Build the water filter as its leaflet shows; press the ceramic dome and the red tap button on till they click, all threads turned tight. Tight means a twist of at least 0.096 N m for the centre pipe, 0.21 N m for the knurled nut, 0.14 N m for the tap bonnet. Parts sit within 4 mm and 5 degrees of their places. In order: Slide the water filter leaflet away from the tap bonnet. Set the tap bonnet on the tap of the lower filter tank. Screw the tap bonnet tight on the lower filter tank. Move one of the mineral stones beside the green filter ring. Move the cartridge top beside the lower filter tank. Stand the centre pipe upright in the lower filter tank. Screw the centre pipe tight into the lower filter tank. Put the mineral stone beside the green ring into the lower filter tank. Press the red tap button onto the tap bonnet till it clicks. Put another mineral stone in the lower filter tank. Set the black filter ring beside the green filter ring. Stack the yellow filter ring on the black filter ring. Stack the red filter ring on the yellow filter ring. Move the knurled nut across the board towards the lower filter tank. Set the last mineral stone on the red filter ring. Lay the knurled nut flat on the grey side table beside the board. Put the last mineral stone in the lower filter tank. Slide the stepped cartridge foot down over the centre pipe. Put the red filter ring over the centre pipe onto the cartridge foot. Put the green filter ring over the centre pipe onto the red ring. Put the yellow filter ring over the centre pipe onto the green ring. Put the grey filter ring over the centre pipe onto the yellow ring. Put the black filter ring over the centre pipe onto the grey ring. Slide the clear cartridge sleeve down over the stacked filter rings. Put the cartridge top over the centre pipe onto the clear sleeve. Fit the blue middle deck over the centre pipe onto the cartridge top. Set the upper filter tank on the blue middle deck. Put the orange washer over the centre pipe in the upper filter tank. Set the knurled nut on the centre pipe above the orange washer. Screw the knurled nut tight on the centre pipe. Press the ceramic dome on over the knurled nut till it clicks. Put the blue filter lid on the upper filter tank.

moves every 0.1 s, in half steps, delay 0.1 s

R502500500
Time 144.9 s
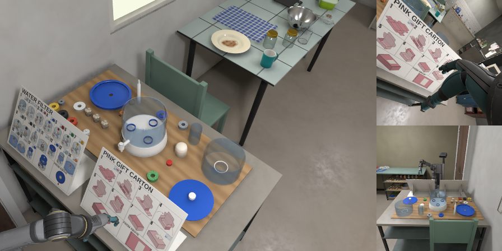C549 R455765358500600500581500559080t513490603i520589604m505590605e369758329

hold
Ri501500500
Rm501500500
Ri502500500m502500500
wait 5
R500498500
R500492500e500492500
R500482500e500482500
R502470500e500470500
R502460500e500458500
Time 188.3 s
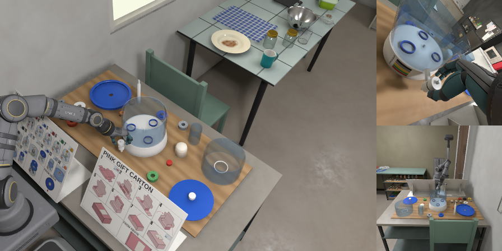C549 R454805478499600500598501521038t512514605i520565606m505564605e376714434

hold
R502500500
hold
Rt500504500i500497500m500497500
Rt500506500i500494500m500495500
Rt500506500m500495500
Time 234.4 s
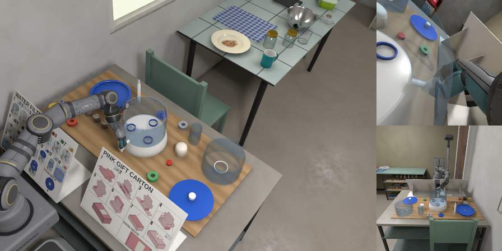C549 R454806478500600500544500410023t512519604i520555606m505555605e389748443

R502498500500494500500t500499500m500501500
R502500500500476500500t500498500i499502500m500502500
R502500498500454500500t500498500i500502500m500502500
R502500498500424500500t500495500i500507500m500506500e400470508
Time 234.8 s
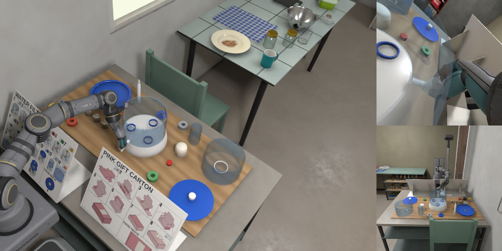C549 R455806478500600500549500413027t512517604i520557606m505557605e387747443

R502498498500402500500i500508500m500508500
R502498498500386500500t501498500m501506500
R500498498500380498500i500502499
R500498498500378498500
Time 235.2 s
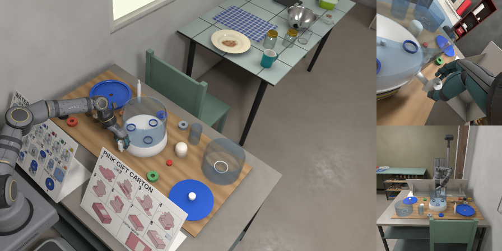C549 R455806478499600500585501448038t512514604i520565606m505565605e372742444

R500500498500380498500
R502500498500392498500
R502500498500412498500
R502498500502442498500
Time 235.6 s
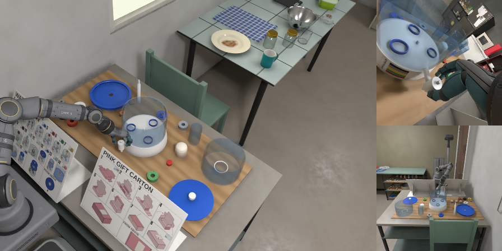C549 R454806478499600500600501501038t513514604i520564605m506565605e367726440

R502496500
hold
R502498500500496500500
hold
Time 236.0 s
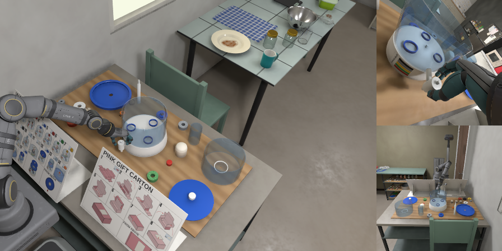C549 R455806478500600500596500526038t513514604i520564605m506565605e373717436

hold
Rt500503500i500498500m500497500
Rt500506500i500496500m500495500
Ri500496500m500495500
Rt500505500i500496500m500495500
Rt500499500i500496500m500495500
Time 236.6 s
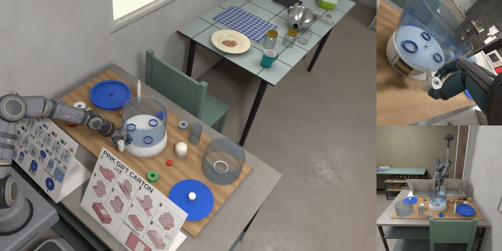C549 R455806478500600500596500526030t513518605i520561605m506561605e373717436

Rt500499500i500496500m500495500
Ri500496500m500495500
Ri500496500m500495500
Rt500504499i499500500m500498499
Rt501512498i499497499m500496498
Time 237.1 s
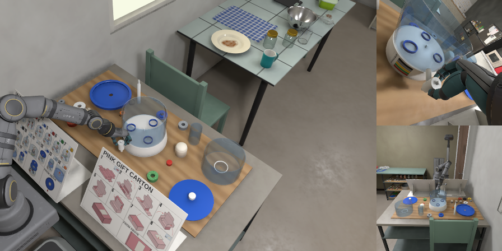C549 R455806478500600500596500526025t513518604i520557605m506555606e373717436

Rt501518495i499493498m499493496
R500498500t501519495i499492498m499491496
R500498500500504500500t501519495i499491497m499490496
R502498500500526500500
R502498498500554500500t502518495
R500498500500586500500
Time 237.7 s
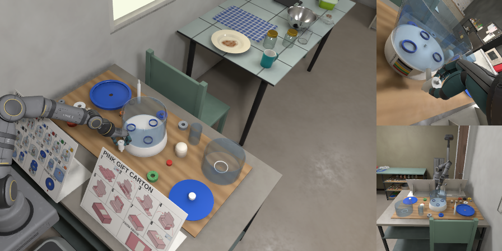C549 R455806478499600500598500521022t512520604i520556605m505554605e372718436

R500498500500610500500
R500498500500626498500
R500498500500630498500
R498498498498618498500
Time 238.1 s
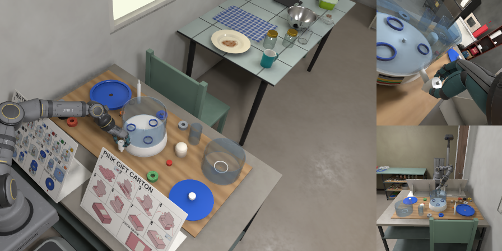C549 R455806478499600501593501465022t511520604i520555604m505554605e366735442

R500498498498598498500
R500498498498564498500
R500498498500536500500
Rt507518495i498492498
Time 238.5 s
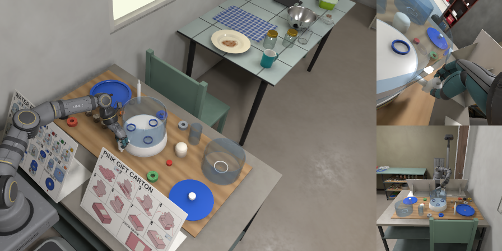C549 R455806478500600500565500424022t509520604i520555604m505555605e377745444

hold
hold
hold
Rt506514497i499494499m500492497
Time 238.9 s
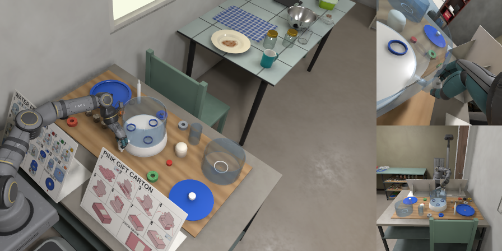C549 R455806478500600500562500422022t509520604i520555605m505556605e379745444

Rt502505499i500498499m500497499
Rt500499500i500501500m500501500
Rt500499500i500501500
Rt500498500i500502500m500501500
Rt500498500i500502500m500502500
Rt501495500i500506500m500507500
Rt502496500i500506500m500507499
Rt503497500
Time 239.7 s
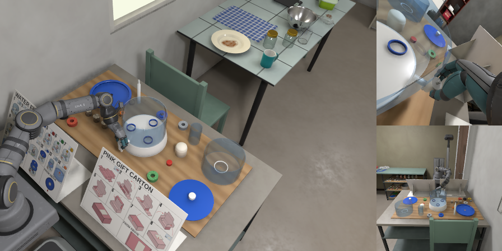C549 R454806478500600500562500422033t509516604i520561605m505561606e379745444

Rm500502500
R502500498500496500500t502500500
R502500500500472500500i500501500e468496502
R502500500500440500500
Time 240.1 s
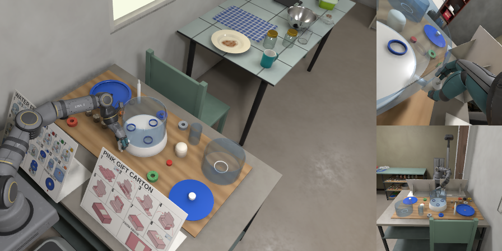C549 R454806478500600500562500422038t512514604i520564605m505565605e379745444

R502498502500404500500
R502496500500382500500
R502498498500382498500
R500498496500398498500
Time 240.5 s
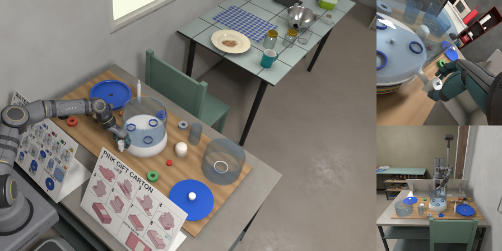C549 R455806478499600501592501460038t512514604i520565605m505565605e369740444

R500500498500432496500
hold
hold
R502498500500496500500
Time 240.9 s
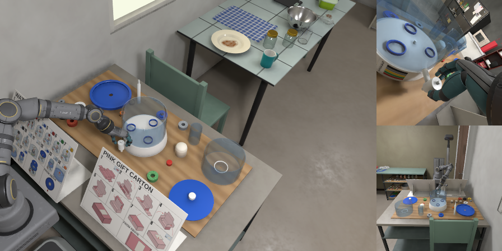C549 R455806478500600500600500496038t512514604i520565605m505565605e366729441

hold
hold
Rt500502500i500498500m500497500
Rt500505500i500496500m500495500
Ri500496500m500495500
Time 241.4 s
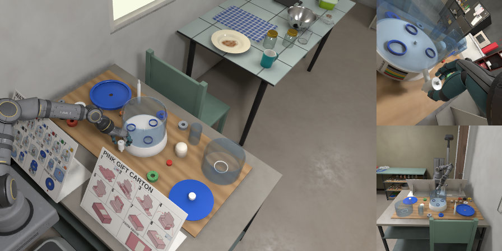C549 R455806478500600500600500497037t512515604i520564605m505564605e366728440

Rt500504500i500496500m500495500
Rt500500501i500496500m500495500
Rt500498500i500496500m500495500
Ri500496500m500495500
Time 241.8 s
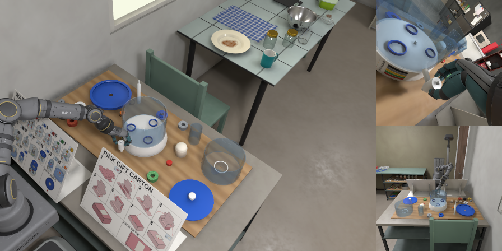C549 R455806478500600500600500497028t512518604i520559605m505558605e366728440

Ri500496501m500500499
Ri500496500m500501499
Rt501501500i500499500m500499499
Rt501508499i499497499m500495499
Rt501515497i499494498m500491498
R500500498500504500500t501516496i499492497m500491497
R500500498500524500500t501516497i499491498m500491497
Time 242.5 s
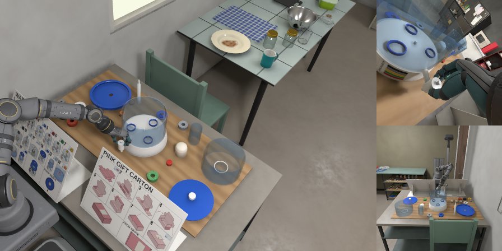C549 R455806478500600500600500497024t513518604i520555605m505555605e366728440

R500498498500548500500i498492498m499491497
R502498498500580502500t501516496
R502500498500600500500t503516496i498492497m499490496e537582522
R502500496500600500500t505517495i498491497m500488495
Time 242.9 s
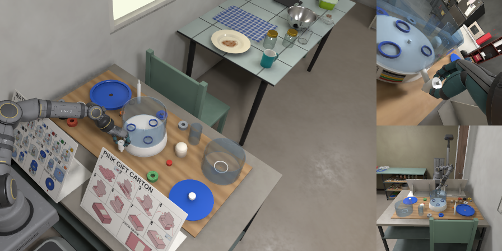C549 R455806478500600500597500478022t510520604i520554605m505555605e365734442

R500498496498586498500t508518495
R498498496500558500500m499489496
Rt511518496
R500498498500514500500
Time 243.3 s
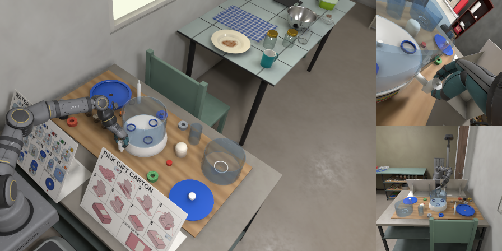C549 R455806478500600500576500435022t506520604i520553605m506555605e373743444

Rt512518495
hold
hold
R500498500500504500500t510514497i499493498m500492497
Rt504505499i499498499m500497499
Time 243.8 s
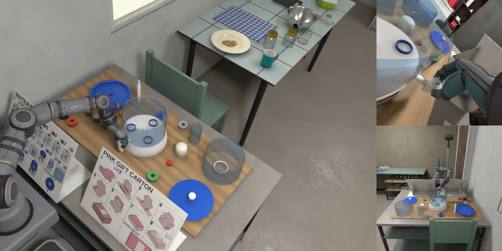C549 R455806478500600500573500431021t507520604i520554605m505554605e375744444

Rt500499500i500501500m500501500
R502496500t500499500m500501500
R502480500500500502500t500498500i500501500m500501500
R498460498500494502500t501498500i500502500m500502500
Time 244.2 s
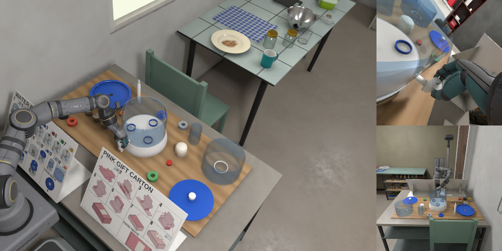C549 R455806478501600500572499430025t506519604i521556605m505556606e375744444

R479442496500478500500t502495500i499507500m500507499e451462494
R455440495500460500500t504491500i499512500m500512499e414450486
R433458496500440500500t504494501m500510500e386444475
R421480499500426500500t504497501e383442465
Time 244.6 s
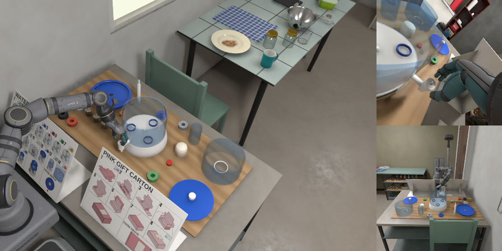C549 R452799478500600500578500437036t508514604i520562605m505563605e370740444

R420506507500416500500
R425522515500412500500
R433532526500412500500t501500500
R438536536500412500500
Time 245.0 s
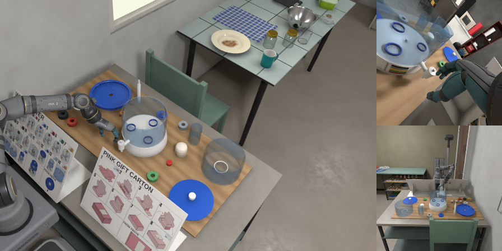C549 R440798479500600500597500474045t512511605i520568605m505568605e353730438

R445538547500412500500
R452538558498412500500
R462536569494414497500
R469534578487414493500
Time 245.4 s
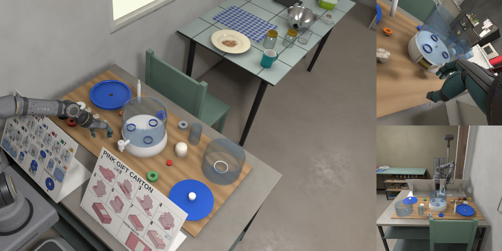C549 R431804485500600500598500521045t512511605i520568605m505568606e351722434

R476532585480416486500
R483532591474418481500
R489532598473422475500
R494534601474424471500
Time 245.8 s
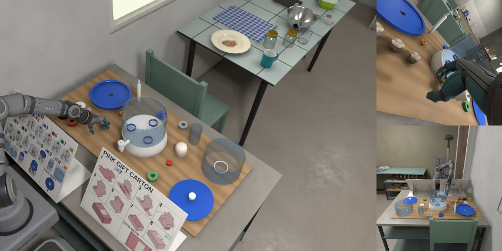C549 R427809498507599491578500562045t512511605i520568605m505569606e359720436

R500532599481428472500
R503530592487434477500
R507524578492448485500
R507518560497460492500
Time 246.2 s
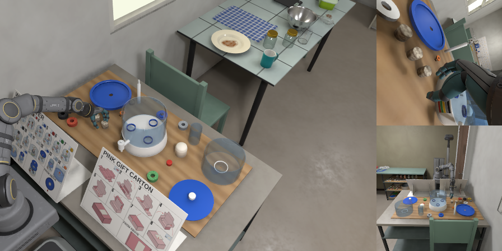C549 R427814513527595485548500588045t512511605i520568605m505569606e366729440

R506512538500476496500
hold
hold
hold
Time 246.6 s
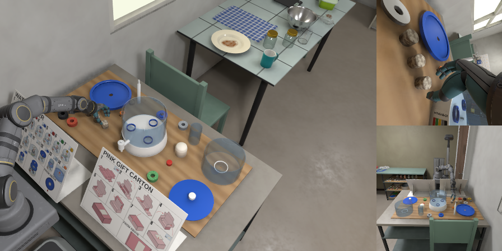C549 R428817521533594489532500595045t512511605i520568605m505569606e372733442

hold
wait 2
Re514492498
Re524488497
hold
